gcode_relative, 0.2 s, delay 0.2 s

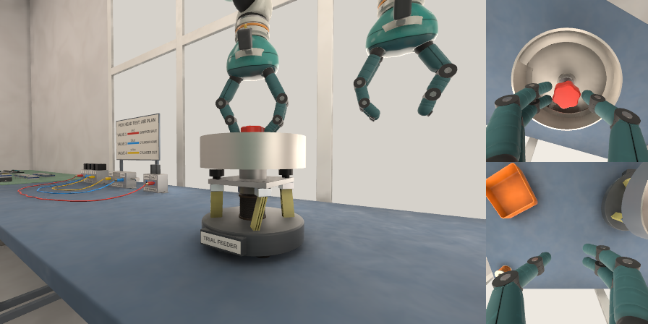R 552 -197 222, 0 0 -100, 41 91 0, 48, tips 0 -33 145, 12 32 146, -12 32 146. L 567 32 196, 0 0 -100, 13 99 0, 45, tips 0 31 145, 12 -30 146, -12 -31 147. Base. Camera 187 9 144, 99 10 -2, 10 -99 0

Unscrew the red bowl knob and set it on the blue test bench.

T1 G91 G1 X0.0 Y0.0 Z0.0 A0.0 B0.0 C0.0 S47.9
T2 G91 G1 X0.7 Y-0.5 Z0.0 A0.0 B0.0 C-25.0 S45.7
